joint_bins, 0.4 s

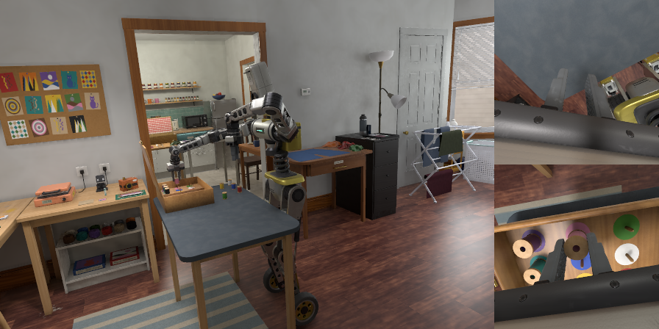R joints 78 40 -91 45 -103 77 -88, 572 -438 915, 2 -21 -98, -99 -11 0, 29. L joints 135 42 -118 126 119 -76 30, 326 145 1121, 0 0 -100, -68 -73 0, 26. Torso joints 479. Base. Camera 817 1611 1416, -35 -91 -21, -93 37 -7

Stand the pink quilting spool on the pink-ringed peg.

127 125 128 123 128 127 126 46 128 128 128 128 128 128 128 59 128 128 128 128
